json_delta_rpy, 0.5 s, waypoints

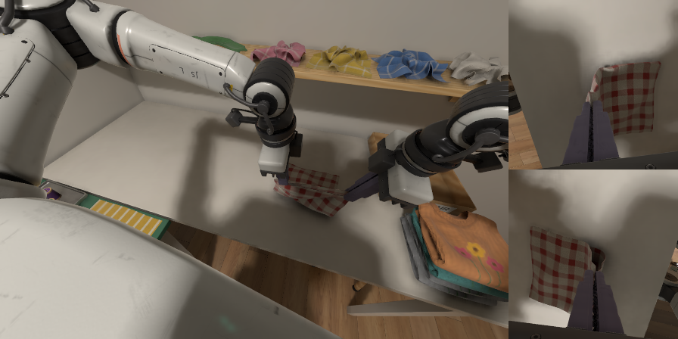R 445 -95 922, 15 19 -97, -98 -9 -17, 3. L 424 72 922, 20 -15 -97, 97 15 18, 2. Base. Head 24 49. Camera 141 31 1280, 60 26 -76, 41 -91 0

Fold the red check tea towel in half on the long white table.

{"right": {"position": {"x": -56.7, "y": -6.5, "z": -55.6}, "rotation": {"roll": -0.3, "pitch": 3.4, "yaw": 0.6}, "grip": 0.00}, "left": {"position": {"x": -56.2, "y": -6.9, "z": -56.3}, "rotation": {"roll": -0.5, "pitch": 3.8, "yaw": -0.6}, "grip": 0.00}}
